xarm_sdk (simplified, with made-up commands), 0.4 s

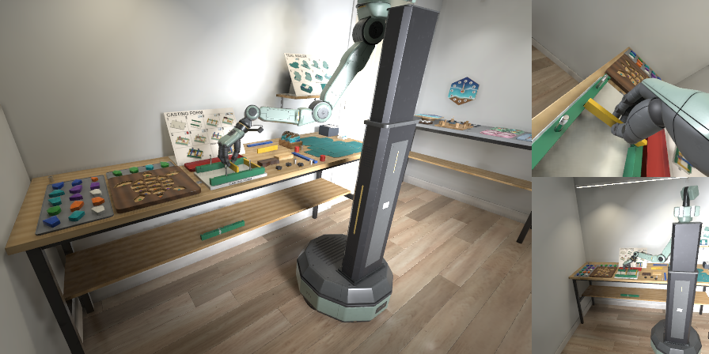R 283 632 70, 6 6 -100, -7 100 6, 5, tips 20 42 149, 31 66 150, 9 65 149, -14 52 67. Base. Camera -779 1112 488, 77 -50 -39, -54 -84 1
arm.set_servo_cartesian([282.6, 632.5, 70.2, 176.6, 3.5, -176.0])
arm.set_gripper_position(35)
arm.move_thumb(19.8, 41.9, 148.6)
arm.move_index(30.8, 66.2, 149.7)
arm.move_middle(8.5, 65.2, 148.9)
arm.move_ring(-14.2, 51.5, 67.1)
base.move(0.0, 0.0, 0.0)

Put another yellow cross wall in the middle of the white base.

arm.set_servo_cartesian([283.1, 632.6, 66.6, 176.6, 3.5, -176.0])
arm.set_gripper_position(0)
arm.move_thumb(19.9, 58.5, 143.4)
arm.move_index(28.7, 58.0, 146.8)
arm.move_middle(7.4, 55.5, 143.7)
arm.move_ring(-14.3, 51.6, 67.0)
